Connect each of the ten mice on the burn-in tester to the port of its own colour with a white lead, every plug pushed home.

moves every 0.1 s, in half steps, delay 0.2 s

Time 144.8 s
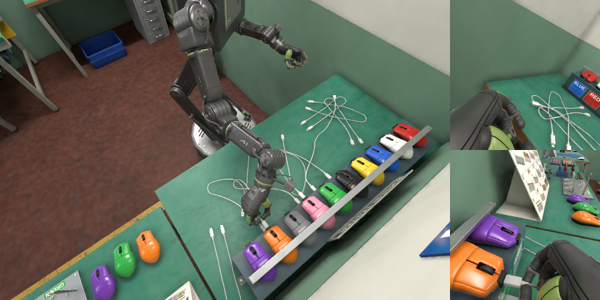C561 R520687285528585455415500447000t517539604i519552606m507543564r490541558l479540552e484663381 L579687464516547413402500482010t517471606i517435608m506457574r490460566l479461559e502683561

R504494496m500501500r500501499l500501499
R505494497
hold
Rr500501499
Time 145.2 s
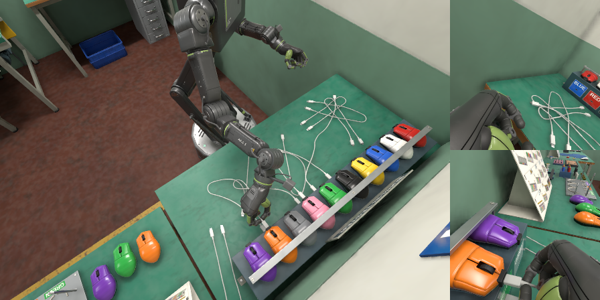C561 R520687285529584455416500445000t518539604i519552606m507545563r490541557l478541551e483665381 L579687463516547413402500482010t517471606i517435608m506457574r490460566l479461559e502683561

Rt502515492i503485490
R505496497497500497500t502515491i503484489
R505496497493500496500
R510496495493502496500t502516491
R511496494497504497500
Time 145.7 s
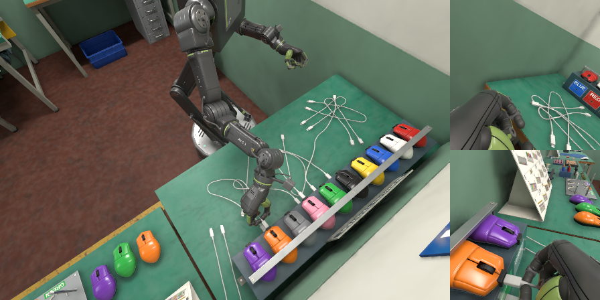C561 R520687285530584454416500445000t518539604i519552606m507545563r490543556l478542551e483665381 L579687463516547413402500482010t517471606i517435608m506457574r490460566l479461559e502683561

R512494492
R514494491
R514494488500500500500
R514492488
